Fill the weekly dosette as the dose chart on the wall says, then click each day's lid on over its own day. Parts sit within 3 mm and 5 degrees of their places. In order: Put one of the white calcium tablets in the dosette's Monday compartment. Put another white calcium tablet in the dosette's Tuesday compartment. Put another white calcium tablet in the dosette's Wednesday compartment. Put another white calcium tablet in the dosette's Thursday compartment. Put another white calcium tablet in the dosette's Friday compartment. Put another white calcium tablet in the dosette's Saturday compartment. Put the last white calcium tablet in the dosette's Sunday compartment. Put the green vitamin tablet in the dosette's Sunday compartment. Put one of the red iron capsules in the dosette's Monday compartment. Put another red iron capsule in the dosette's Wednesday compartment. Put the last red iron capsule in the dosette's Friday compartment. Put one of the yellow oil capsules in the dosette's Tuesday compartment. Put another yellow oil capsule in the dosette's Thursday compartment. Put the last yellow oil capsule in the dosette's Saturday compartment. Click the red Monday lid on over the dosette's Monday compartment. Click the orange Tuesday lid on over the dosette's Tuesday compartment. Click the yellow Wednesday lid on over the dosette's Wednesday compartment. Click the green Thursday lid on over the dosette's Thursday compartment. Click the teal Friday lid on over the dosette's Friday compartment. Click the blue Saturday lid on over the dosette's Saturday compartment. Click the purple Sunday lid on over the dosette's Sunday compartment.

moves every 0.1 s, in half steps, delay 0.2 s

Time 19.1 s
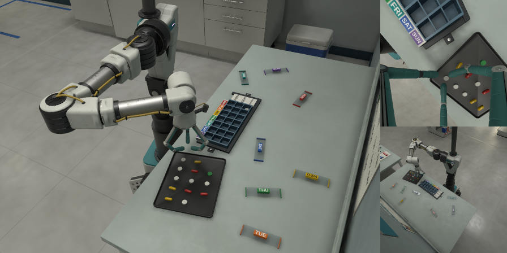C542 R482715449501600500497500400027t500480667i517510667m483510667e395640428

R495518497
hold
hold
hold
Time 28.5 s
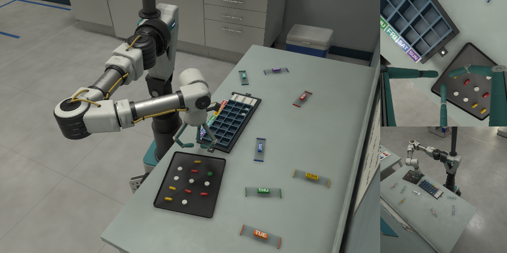C542 R490714450500600500484500401028t500480668i518510667m483510667e409641421

R435518434499484502500e419494552
R452528452
R471532474499492502500
R486528489
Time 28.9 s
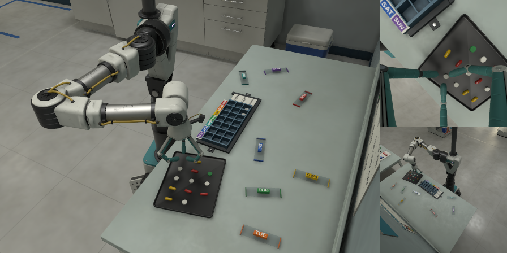C542 R477717437500600500494500400028t500480668i518510667m483510667e388639433

R494518498
hold
R499502502498500499500
hold
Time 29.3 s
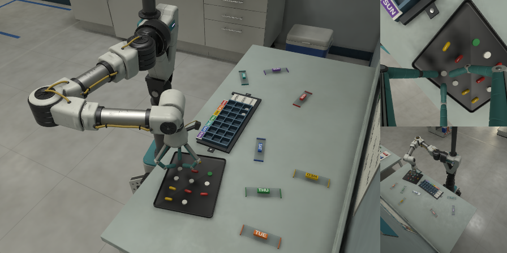C542 R475721435499600500496500400028t500480668i518510667m483510667e387639434

hold
hold
R501514503
R501530503
R501540503
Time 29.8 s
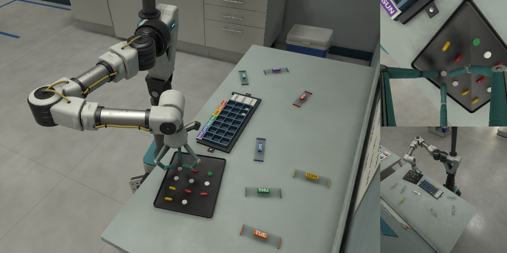C542 R475721435500600500496500400028t500480668i518510667m483510667e387639434

R499538502501500498500
R499526502
hold
hold
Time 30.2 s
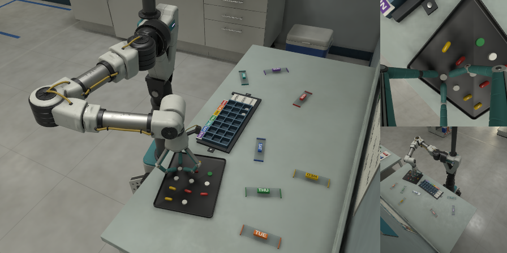C542 R475726435500600500496500400028t500480668i518510667m483510667e388638433

Rt500502501i498499500m502499500
Rt500504501i496498500m504498500
Ri496498500
Rt500504501i496498500m504498500
